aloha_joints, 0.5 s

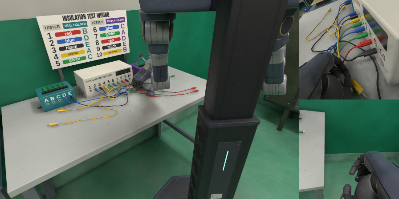R joints 67 29 -32 99 55 -97 -12, 443 -339 154, -4 40 -91, 100 9 0, 12, tips 17 28 106, 17 66 108, 6 43 74, -10 40 66, -21 39 59. L joints -9 32 9 61 -43 -107 134, 496 317 8, 22 21 -95, 70 -72 0, 0, tips 16 -46 105, 19 -55 107, 6 -45 62, -10 -43 56, -22 -42 51. Torso joints 661. Base. Camera -598 273 532, 87 -3 -50, -6 -100 -3
[-0.151, 0.556, 0.154, 1.072, -0.754, -1.868, 2.340, 0.00, 0.016, -0.046, 0.105, 0.019, -0.055, 0.107, 0.006, -0.045, 0.062, -0.010, -0.043, 0.056, -0.022, -0.042, 0.051, 1.175, 0.504, -0.562, 1.724, 0.963, -1.691, -0.213, 0.12, 0.017, 0.028, 0.106, 0.017, 0.066, 0.108, 0.006, 0.043, 0.074, -0.010, 0.040, 0.066, -0.021, 0.039, 0.059, 0.661, 0.000, 0.000, 0.000]

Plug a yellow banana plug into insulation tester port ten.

[-0.167, 0.733, 0.214, 0.856, -0.736, -1.964, 2.519, 0.00, 0.022, -0.066, 0.090, 0.023, -0.036, 0.094, 0.006, -0.044, 0.063, -0.010, -0.043, 0.056, -0.021, -0.041, 0.051, 1.176, 0.503, -0.562, 1.727, 0.964, -1.693, -0.213, 0.13, 0.017, 0.028, 0.106, 0.017, 0.066, 0.108, 0.006, 0.044, 0.073, -0.010, 0.040, 0.066, -0.021, 0.039, 0.059, 0.661, 0.000, 0.000, 0.000]
